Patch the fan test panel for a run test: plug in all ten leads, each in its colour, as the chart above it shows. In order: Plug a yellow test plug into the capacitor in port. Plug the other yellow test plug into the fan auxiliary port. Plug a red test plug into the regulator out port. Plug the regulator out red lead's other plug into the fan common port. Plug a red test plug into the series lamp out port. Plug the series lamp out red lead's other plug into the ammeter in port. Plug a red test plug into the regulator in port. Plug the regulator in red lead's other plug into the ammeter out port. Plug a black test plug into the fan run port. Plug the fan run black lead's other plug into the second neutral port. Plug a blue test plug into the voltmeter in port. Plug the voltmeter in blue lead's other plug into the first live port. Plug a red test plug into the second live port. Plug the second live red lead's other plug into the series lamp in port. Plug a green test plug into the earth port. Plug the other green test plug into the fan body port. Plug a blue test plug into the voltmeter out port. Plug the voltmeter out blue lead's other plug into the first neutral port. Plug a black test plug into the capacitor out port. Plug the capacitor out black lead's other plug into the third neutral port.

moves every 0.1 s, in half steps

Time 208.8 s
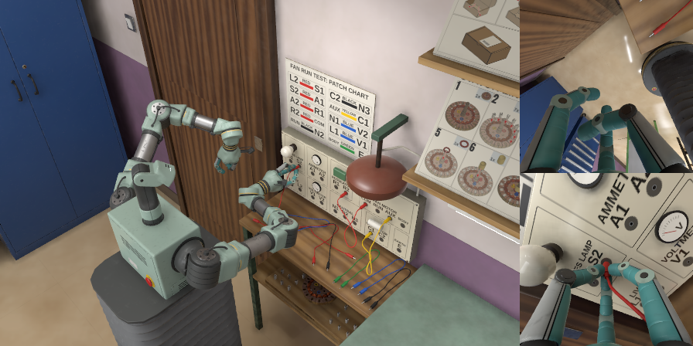C539 R510835662576500565500600500005t500489645i510506645m492505645e498826563 L442833662483597520564526428029t500472603i517490647m483491646e385758658

hold
hold
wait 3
R502498496
R503498495
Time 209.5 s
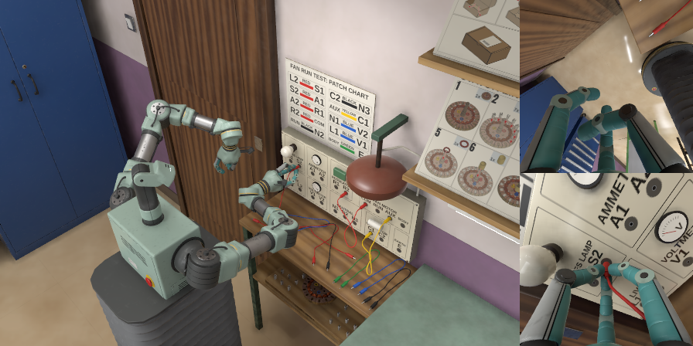C539 R510835662576500565500600500005t500489645i510506645m492505646e498825562 L442833662483597520564526428029t500472603i517490647m483491646e384758658

R506498498
R508498501
R512498505
R518498509
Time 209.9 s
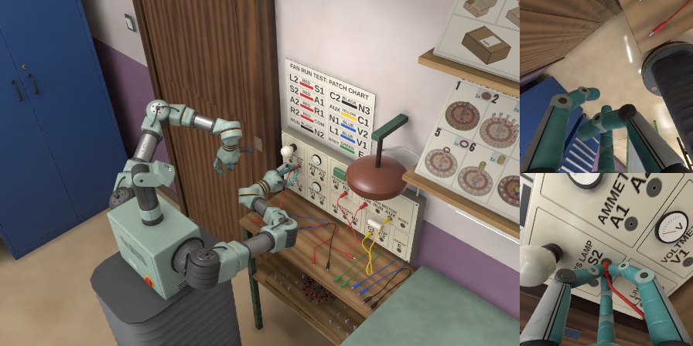C539 R510835662576500565500600500005t500489645i510506645m492505645e498825562 L442833662483597520564526428029t500472603i517490647m483491646e384758658

R520498512
R522498511
R522498511
hold
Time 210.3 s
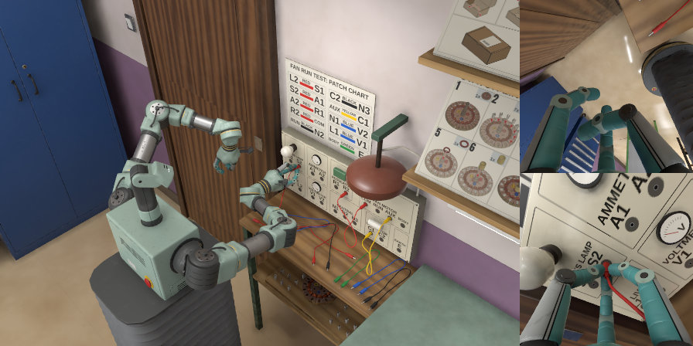C539 R511835663576500565500600500005t500489645i511506645m492505645e498825563 L442833662483597520564526428029t500472603i517490647m483491646e384758658

hold
hold
hold
hold
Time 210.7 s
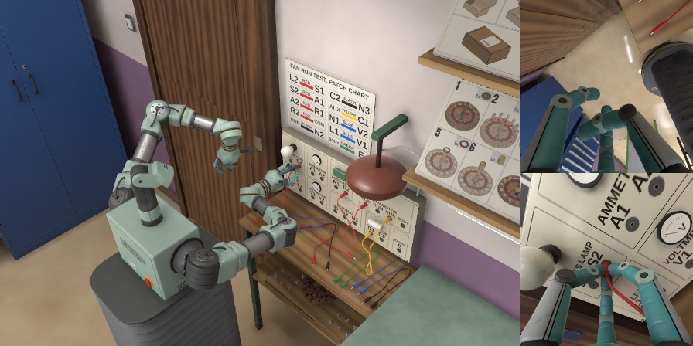C539 R511835663576500565500600500005t500489645i511506645m492505645e498825563 L442833662483597520564526428029t500472603i517490647m483491646e385758658

R512498505
R508498501
R503498497e503492500
R501498494
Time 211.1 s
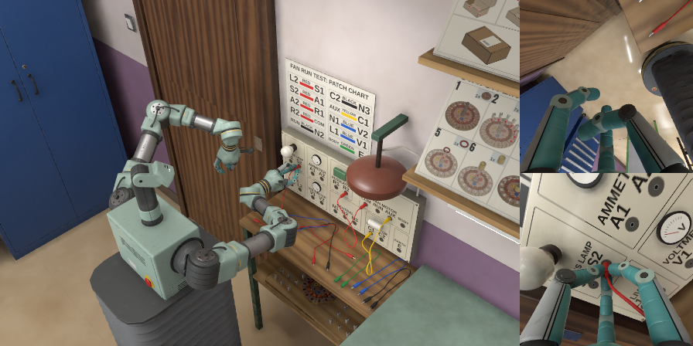C539 R511835663576500565500600500005t500489645i511506645m492505645e498825563 L442833662483597520564526428029t500472603i517490647m483491646e385758658

R499498493
R499498493
hold
hold
hold
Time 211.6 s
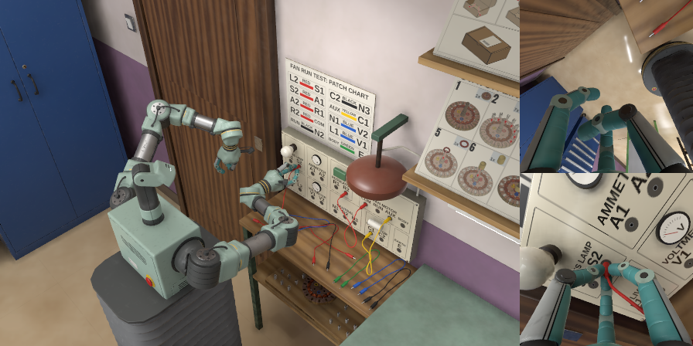C539 R511835663576500565500600500005t500489645i510506645m492505646e498824563 L442833662483597520564526428029t500472603i517490647m483491646e384758658

hold
Rt500511495i485492492m515492491
Rt500500499i499500500m501500500
Rt500499500i501501500m499501500
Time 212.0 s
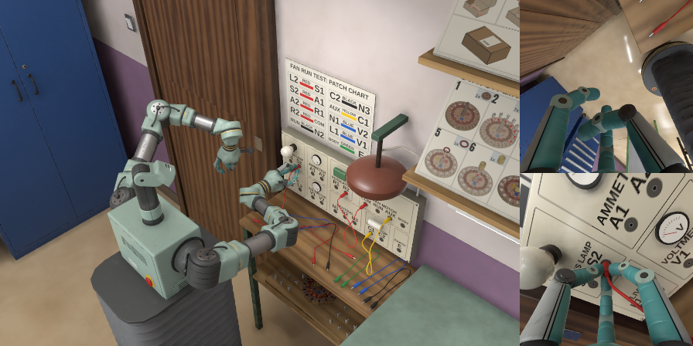C539 R511836662576500565500600500008t500487646i512506647m491505646e498824562 L442833662483597520564526428029t500472603i517490647m483491646e384758658

Rt500498499i502501499m498501499
Rt500497499i503502499m497501499
R500498497t500492500i507504500m491505500
Rt500486501i511506501m487508501
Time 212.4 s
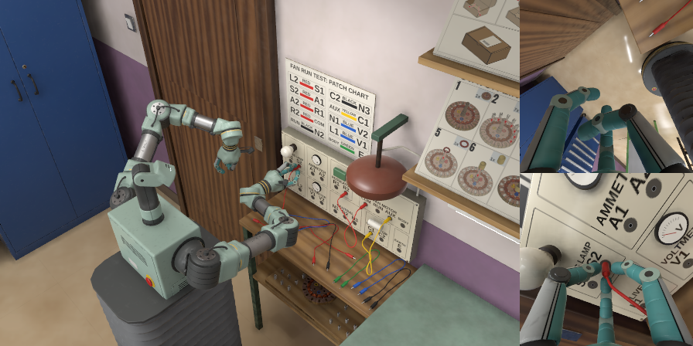C539 R511836662576500565500600500021t500481645i517509646m485508646e498824562 L442833662483597520564526428029t500472603i517490647m483491646e384758658

Rt500490501
hold
Ri502502500
R500496497t500499501i501501500
hold
R502496499
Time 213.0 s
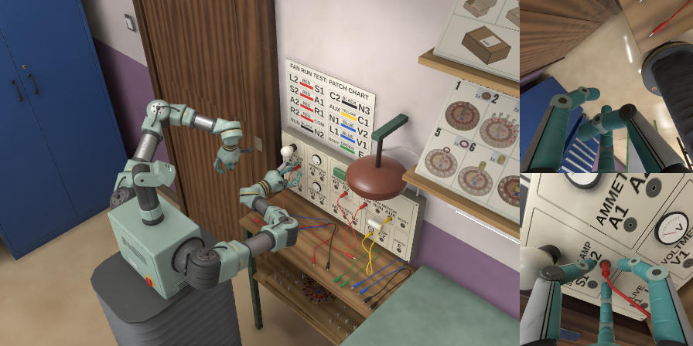C539 R511836663576500565500600500039t500472647i524514647m476514647e498824563 L442833662483597520564526428029t500472603i517490647m483491646e384758658

hold
R499496496
R494496492
R485494482
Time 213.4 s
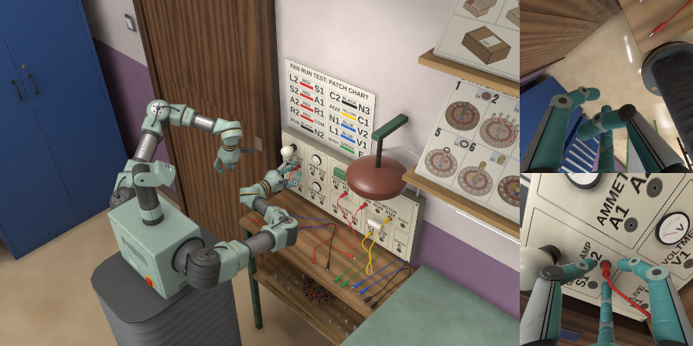C539 R511836663576500565500600500039t500472647i524514647m476514647e498824563 L442833662483597520564526428029t500472603i517490647m483491646e384758658

R472494469 L502498496
R454490450500498500500 L512506495497500497500
R435484431502494499500 L526520494495498494500
R426482414507482496500 L552542491487498487500
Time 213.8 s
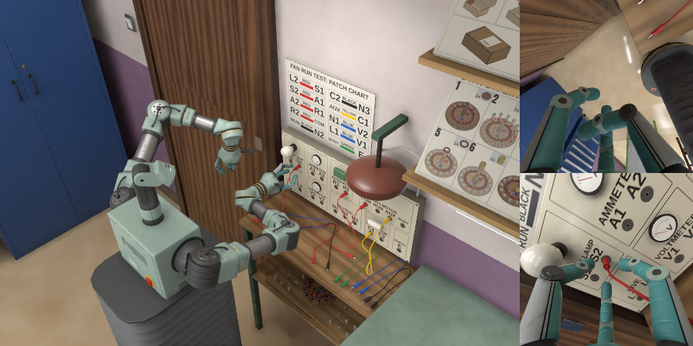C539 R506835657576500565500600500039t500472647i524514647m476514647e499828560 L443834662484597519564525428029t500472603i517490647m483491646e385759658

R424484396512468493500e554520424 L581566488480496483500
R433490384518448490500e584492394 L605586486475496476500
R443500375519430489500e603456370 L621600486471494472500
R451508372517418489500 L625608485470494470500
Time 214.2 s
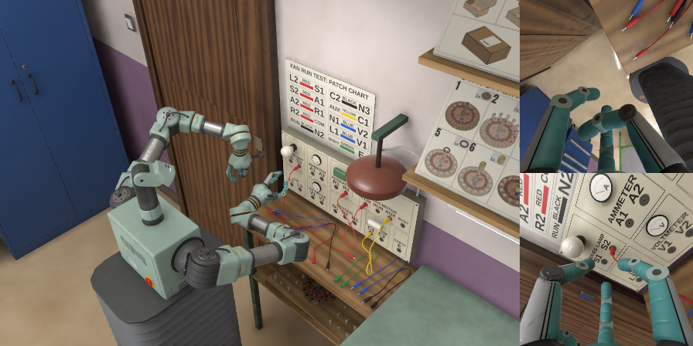C539 R495833642560492579503600507039t500472647i524514647m476514647e509829547 L457845661493599508568510427029t500472603i517490647m483491646e392770660

R454514369512410490500 L622614487469494469500
R456516372508408491500 L606622493469494469500
R459516378503410495500e569400352 L585628502470494470500
R463516393499420496500e548418370 L559620508474494472500
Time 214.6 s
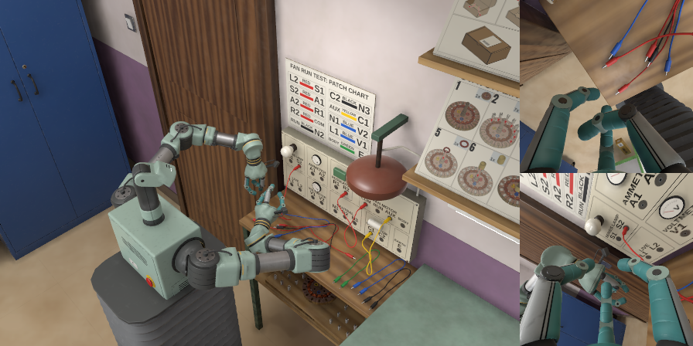C539 R488834625520484597503599516039t500472647i524514647m476514647e524816524 L474863659508599491570489429029t500472603i517490647m483491646e401788661

R469514416496436498500e531440394 L536600512479496478500
R478512443494456499500e516470425 L519570510486498483500
Re509486454
hold
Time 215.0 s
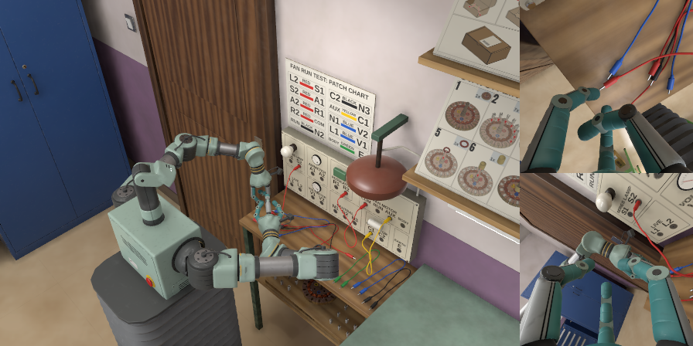C539 R483836614493486599499599514039t500472647i524514647m476514647e528810510 L479876660517597483569475432029t500472603i517490647m483491646e401800661

hold
L497500500
hold
hold
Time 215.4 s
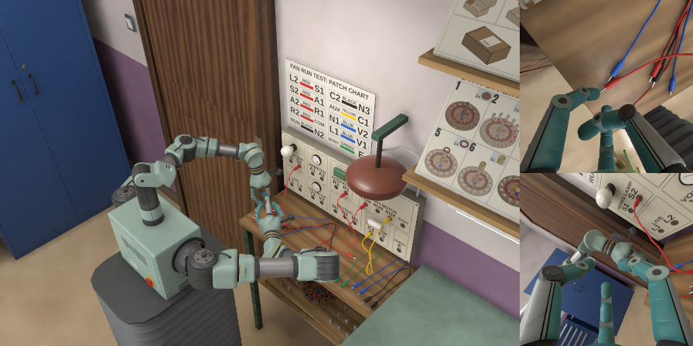C539 R483837614491486599499599514039t500472647i524514647m476514647e528809509 L480877661518597482569474433029t500472603i517490647m483491646e401801661

hold
hold
R496496501 L496498498
hold
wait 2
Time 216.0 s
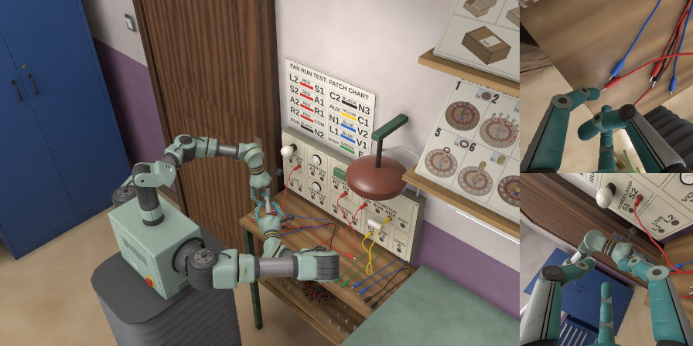C539 R483837614490486599499599514039t500472647i524514647m476514647e528809509 L479877661518597482569474432029t500472603i517490647m483491646e401801661

L497496500
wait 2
L501504494
L505512491500498500500
L512526483
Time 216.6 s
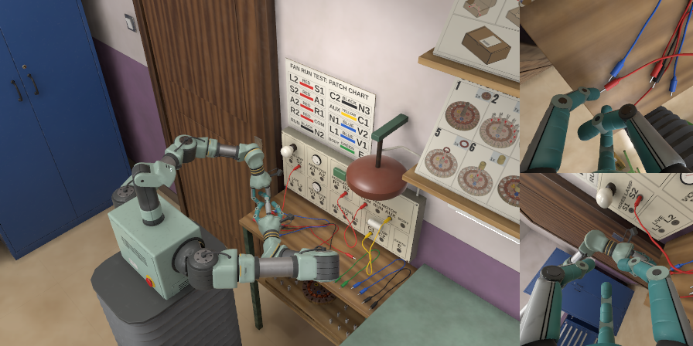C539 R483837614490486599499599514039t500472647i524514647m476514647e528809510 L480878660518597482569474433029t500472603i517490647m483491646e401801661

L516536479499496498500
L516542479
L514540483
L508532488502498499500
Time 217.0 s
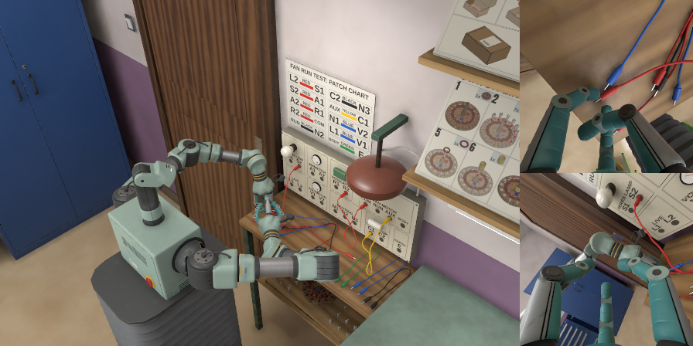C539 R483837614490486599499599514039t500472647i524514647m476514647e528809510 L482884658519596482570474434029t500472603i517490647m483491646e404806659

L506522492
hold
hold
L497502497
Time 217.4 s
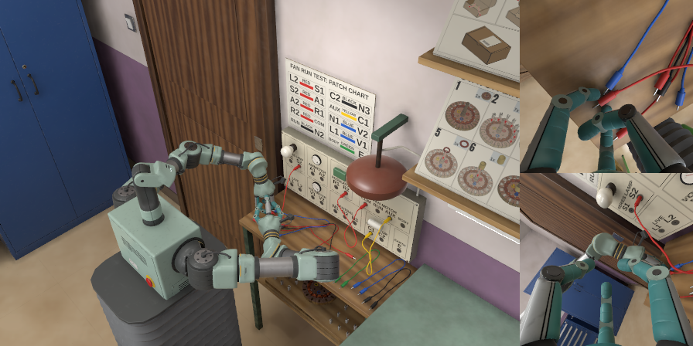C539 R483837614490486599499599514039t500472647i524514647m476514647e528809510 L483886657519597483571474434028t500472603i516490646m483491646e405807659

Lm501499501
hold
Li500500501m501499502
Li492505501m509504501
Li486508494m517509491
Lm514508491
